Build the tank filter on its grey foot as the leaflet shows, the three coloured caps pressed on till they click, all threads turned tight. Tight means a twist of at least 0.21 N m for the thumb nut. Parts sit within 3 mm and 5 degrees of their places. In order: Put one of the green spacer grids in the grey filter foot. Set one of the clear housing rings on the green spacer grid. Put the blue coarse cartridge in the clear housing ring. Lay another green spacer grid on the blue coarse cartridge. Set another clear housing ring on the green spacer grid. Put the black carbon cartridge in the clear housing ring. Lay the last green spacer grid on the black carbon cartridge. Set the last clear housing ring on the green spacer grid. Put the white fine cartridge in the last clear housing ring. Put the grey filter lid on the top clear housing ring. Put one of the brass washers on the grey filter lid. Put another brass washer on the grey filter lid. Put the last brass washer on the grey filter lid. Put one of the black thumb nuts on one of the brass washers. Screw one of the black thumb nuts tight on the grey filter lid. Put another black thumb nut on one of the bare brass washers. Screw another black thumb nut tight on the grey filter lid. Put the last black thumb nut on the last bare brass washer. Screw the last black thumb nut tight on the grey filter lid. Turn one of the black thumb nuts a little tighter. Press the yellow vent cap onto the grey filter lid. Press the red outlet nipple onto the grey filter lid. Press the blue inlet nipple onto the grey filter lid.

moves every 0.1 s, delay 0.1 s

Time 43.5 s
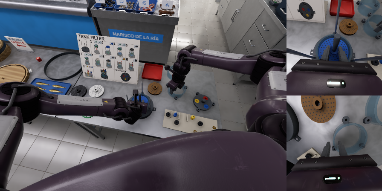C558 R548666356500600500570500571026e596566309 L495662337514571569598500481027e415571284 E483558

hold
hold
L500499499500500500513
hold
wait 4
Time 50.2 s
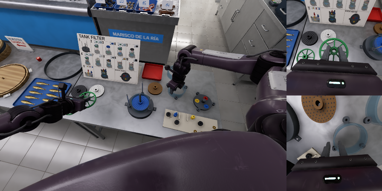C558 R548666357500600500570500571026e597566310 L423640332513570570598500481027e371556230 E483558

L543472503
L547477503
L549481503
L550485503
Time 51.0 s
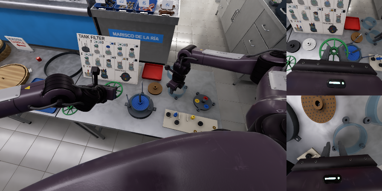C558 R548666357500600500570500571026e597566309 L464622335513571570598501481027e383553262 E483558

L550492502e545501542
L548501502
L544512501
L531523500500500499500
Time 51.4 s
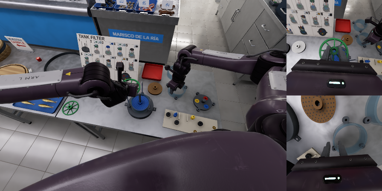C558 R548666357500600500570500571026e596566309 L486620336513571570598501481027e402554281 E483558

L516530499
L505525499
L499515498
L499507497
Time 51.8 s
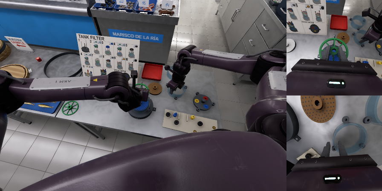C558 R548666356500600500570500571026e596566309 L495631337513571570598500481027e411560285 E483558

hold
L500499499
hold
hold
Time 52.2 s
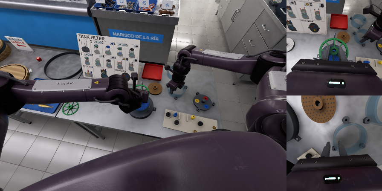C558 R548666356500600500570500571026e596566309 L495633337513571569598500481027e411561285 E483558

hold
hold
hold
R499503498 L499503498
R498508498 L498506498500500501500
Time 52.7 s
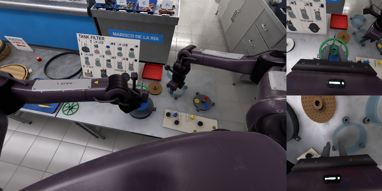C558 R548666356500600500570500571026e596566309 L495633337513571569598500481027e411561285 E483558

R498513499 L498508498
R498515499 L499509498500500500500
R500512498 L500513499
R500507498 L499519498
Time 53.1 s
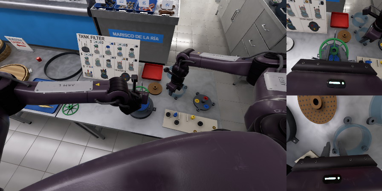C558 R547671356500600500570500571026e594568310 L495637337513571569598501481027e411562285 E483558

L499527498
R499500499500500500474 L500533498
L500531498
L499525499
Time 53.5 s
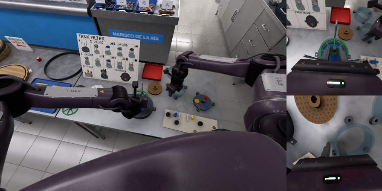C558 R548673356500600500570500571026e594569310 L495648337513571569598501481027e413565285 E483558

L499517498
L499510498
hold
hold
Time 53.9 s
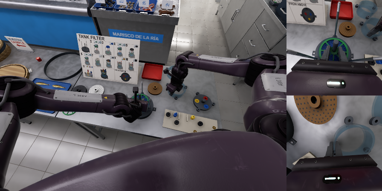C558 R547673356500600500570500571006e594569310 L495657337513571569598501481027e416567286 E483558

hold
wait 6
L500500499500500500513
hold
R499499498 L499499498
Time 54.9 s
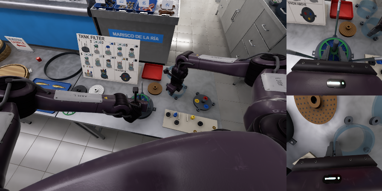C558 R547673356500600500570500571006e594569310 L495657337513571569598501481027e416567286 E483558

hold
hold
hold
hold
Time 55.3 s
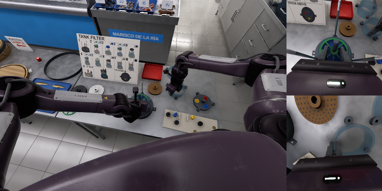C558 R547673356500600500570500571006e594569310 L494657337513571569598501481040e416567286 E483558

hold
R499492499 L499495495
R499484499 L498490490
R499471499 L496482482
R498459498 L493476475e485494495
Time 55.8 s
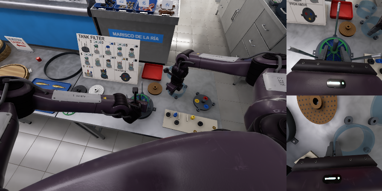C558 R547670356500600500570500571006e595568310 L494655335513571569598501481040e414566285 E483558

R495450497 L483474470e478490491
R492447496e502477503 L472476471
R487448496500503500500e497471507 L460487481
R484453495500509499500e493469509 L452501491
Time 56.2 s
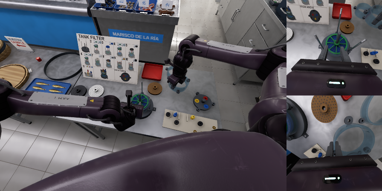C558 R545650356499600500570500571006e598560309 L487645323513571569598501481040e404562281 E483558

R485465495500521499500e491471508 L450509502e469475478
R488476496500532500500e491473506 L451513509e466493470
R489483496500537500500e490474506 L452513513e467507464
R488484495500539500500e488474506 L452513515500500500504e469515461
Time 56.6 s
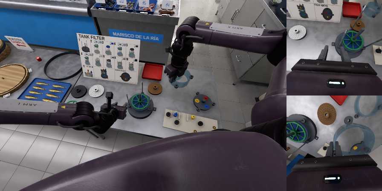C558 R540635354500600500588500547006e597547311 L467647324513571569598500481040e390552270 E483558

R487484495500539500500e487475505 L453512517e474517461
R486486495500539500500e486479505 L453512519e480518464
R485488495500539499500e487487506 L454511521e486516470
R485489495500539499500e487491506 L455511522e492509482
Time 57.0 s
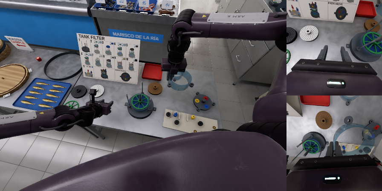C558 R534628353500600500599500489006e592536313 L446653332513571569598500481044e379559254 E483558

R484491494500538500500e486491506 L455511523e497502493
R483492494500538500500e487495506 L456510523e500500499
R482492494500539500500e485493506 L456510523e502501503
R482493493500539500500e484493506 L457510524e504503507
